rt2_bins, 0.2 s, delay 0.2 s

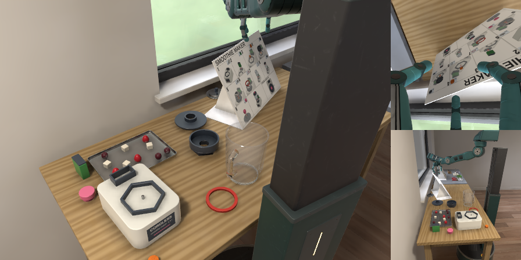R 568 -304 311, -12 -21 -97, 55 80 -24, 93, tips 0 -58 152, 47 27 152, -45 26 152. Base. Camera -451 487 742, 72 -36 -59, -46 -89 -2

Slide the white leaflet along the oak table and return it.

0 138 142 125 115 146 162 145 128 133 128 124 125 128 132 125 128 128 128 128
